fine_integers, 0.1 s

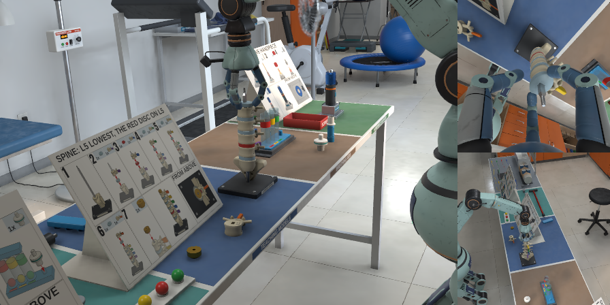R 521 -43 248, -1 -2 -100, 9 -100 2, 45, tips 0 -26 145, 30 15 146, -29 13 146. Base. Camera -124 1202 590, 46 -83 -32, -88 -47 -5
52050,-4273,24766,31197,1426,-96,4490,0,-2628,14494,2965,1469,14602,-2922,1302,14602,0,0,0

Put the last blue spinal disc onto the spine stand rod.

52062,-4274,24782,31195,1429,-92,6188,0,-4011,14651,3420,1979,14657,-3482,2024,14659,-5,-1,0
